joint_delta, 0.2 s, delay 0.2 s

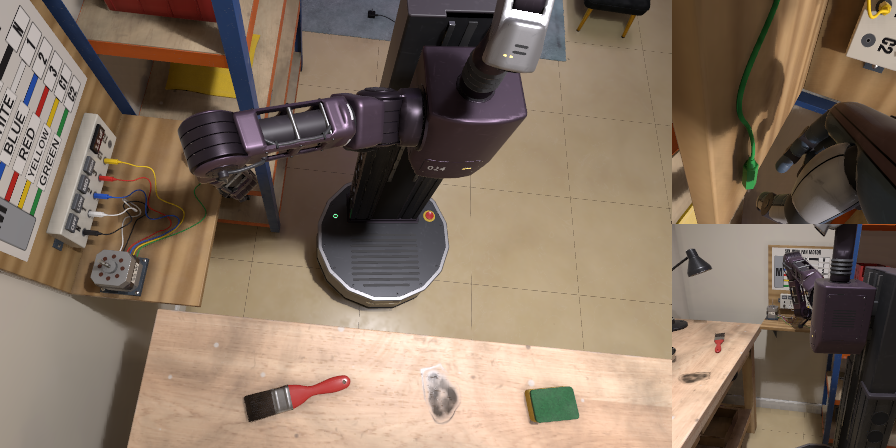R joints -43 123 -55 124 65 -59 123, -26 -523 29, -87 7 -49, -8 -100 -1, 10, tips 13 23 104, 13 56 105, 5 36 62, -8 34 55, -18 32 49. Torso joints 678. Base. Camera 522 -292 998, -32 6 -94, 2 100 6

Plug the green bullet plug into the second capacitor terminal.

R496492506491499497497499t500500500i500500500m500500500r500501499l500500500 B500500500
